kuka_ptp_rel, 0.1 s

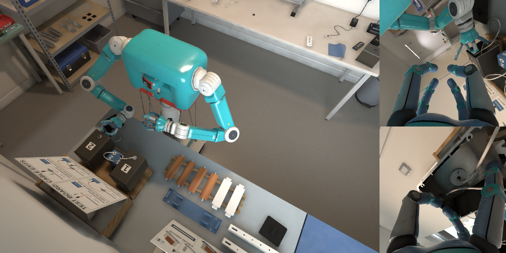R joints 39 36 -94 109 -60 -97 17, 434 -163 153, 99 -2 13, 3 100 -2, 7, tips 0 -11 108, 91 0 112, 0 9 107, -95 0 110. L joints 5 37 -26 137 88 -42 -32, 289 51 285, 15 -99 -7, -18 4 -98, 29, tips 0 21 123, 22 0 123, 0 -21 123, -22 0 123. Torso joints 469. Base. Camera 773 596 1337, -46 -26 -85, -51 86 2

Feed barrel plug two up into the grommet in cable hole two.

R: PTP_REL {A1 -0.78, A2 0.83, A3 0.59, A4 4.25, A5 2.51, A6 -0.50, A7 -2.65}
R: GRIP(0.0)
R: SET_thumb({thumb_x 0.0, thumb_y -4.7, thumb_z 3.6})
R: SET_index({index_x 3.7, index_y 0.0, index_z -3.0})
R: SET_middle({middle_x 0.0, middle_y 7.9, middle_z 5.5})
R: SET_ring({ring_x -3.0, ring_y 0.0, ring_z -2.0})
L: GRIP(29.6)
